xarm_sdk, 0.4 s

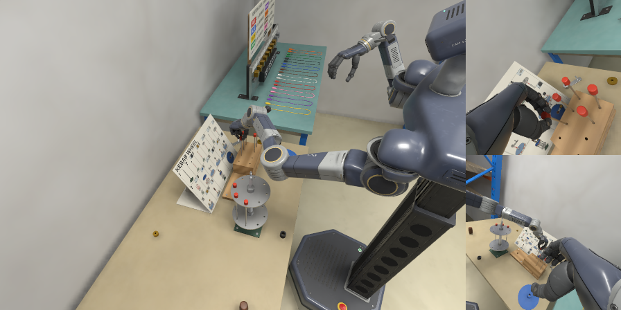R 332 -292 1232, 0 42 -91, 79 55 26, 50, tips 15 14 124, 21 80 125, 4 79 126, -12 80 122, -28 82 109. L 672 -34 940, 0 0 -100, -96 26 0, 8, tips 15 -34 124, 24 -55 125, 6 -58 125, -10 -40 62, -21 -40 56. Base. Camera 165 760 1753, 41 -58 -71, -84 -55 -4
right.set_servo_cartesian([332.3, -291.8, 1232.4, 164.1, -19.3, 130.2])
right.set_gripper_position(445)
right.move_thumb(14.9, 14.2, 124.5)
right.move_index(21.0, 79.5, 125.2)
right.move_middle(4.0, 79.4, 125.6)
right.move_ring(-12.5, 79.9, 121.7)
right.move_little(-27.6, 81.7, 109.3)
left.set_servo_cartesian([671.7, -33.8, 939.6, 180.0, 0.0, -105.3])
left.set_gripper_position(68)
left.move_thumb(15.2, -34.0, 123.5)
left.move_index(23.8, -55.1, 125.1)
left.move_middle(5.9, -58.2, 124.6)
left.move_ring(-10.0, -40.3, 62.1)
left.move_little(-20.8, -39.6, 56.1)
base.move(0.0, 0.0, 0.0)

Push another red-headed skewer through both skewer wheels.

right.set_servo_cartesian([332.2, -291.6, 1232.5, 164.2, -19.3, 130.2])
right.set_gripper_position(441)
right.move_thumb(15.1, 14.2, 124.1)
right.move_index(21.0, 78.8, 125.9)
right.move_middle(4.0, 79.3, 125.6)
right.move_ring(-12.5, 79.5, 121.7)
left.set_servo_cartesian([670.2, -32.7, 1003.3, 180.1, 0.0, -105.3])
left.set_gripper_position(0)
left.move_thumb(16.2, -42.5, 121.0)
left.move_index(22.2, -49.6, 123.0)
left.move_middle(5.6, -53.0, 122.3)
left.move_ring(-10.0, -40.7, 57.9)
left.move_little(-20.8, -39.9, 53.7)
base.move(0.0, 0.1, 0.0)
